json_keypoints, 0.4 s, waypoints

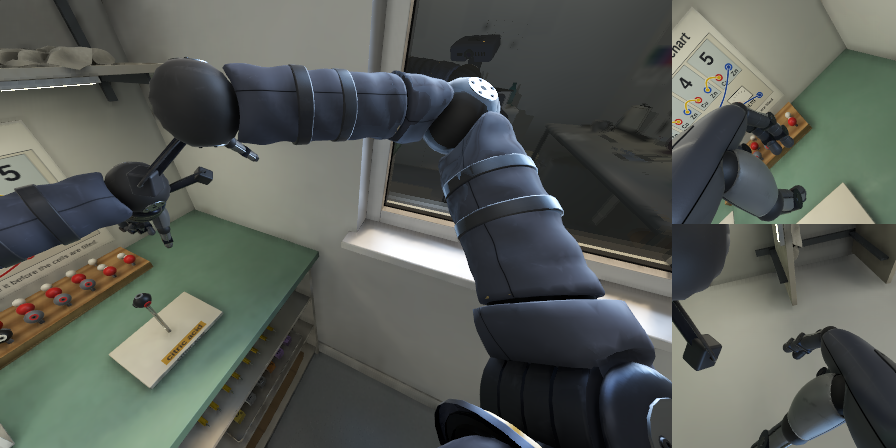R 589 -81 469, 64 -47 -62, 77 43 47, 96, tips 15 -12 123, 23 106 124, 6 106 125, -10 40 66, -22 39 60. L 655 111 262, 18 11 -98, -90 -38 -20, 43, tips 15 -18 124, 24 -76 126, 6 -76 125, -10 -40 66, -22 -39 60. Base. Head -29 37. Camera 121 -43 587, 70 -39 -60, -49 -87 0
{"right": {"points": [513.0, -24.9, 543.0, 544.5, -105.4, 441.6, 633.9, -56.0, 496.6], "thumb": [15.0, -12.3, 123.0], "index": [23.2, 105.6, 124.3], "middle": [6.1, 106.3, 125.3], "ring": [-10.2, 40.2, 66.4], "little": [-21.7, 39.1, 60.2]}, "left": {"points": [634.2, 98.5, 379.7, 626.9, 99.3, 255.8, 683.6, 123.2, 268.6], "thumb": [14.8, -18.0, 124.3], "index": [24.1, -75.7, 125.9], "middle": [6.0, -76.0, 125.3], "ring": [-10.1, -40.0, 66.1], "little": [-21.6, -39.0, 60.0]}, "base": [0.0, 0.0, 0.000], "head": [-0.512, 0.648]}

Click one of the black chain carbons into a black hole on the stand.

{"right": {"points": [517.7, -24.3, 541.1, 548.8, -104.9, 439.6, 638.5, -55.6, 494.2], "thumb": [14.9, -12.0, 123.1], "index": [22.6, 105.6, 124.3], "middle": [5.4, 106.3, 125.3], "ring": [-10.2, 40.4, 66.5], "little": [-21.4, 39.1, 60.1]}, "left": {"points": [638.5, 99.4, 378.0, 630.4, 99.8, 254.1, 687.8, 124.1, 266.8], "thumb": [14.7, -17.4, 124.8], "index": [24.2, -75.9, 125.9], "middle": [6.0, -76.2, 125.4], "little": [-21.3, -39.0, 60.2]}, "base": [73.8, 0.1, 0.002]}
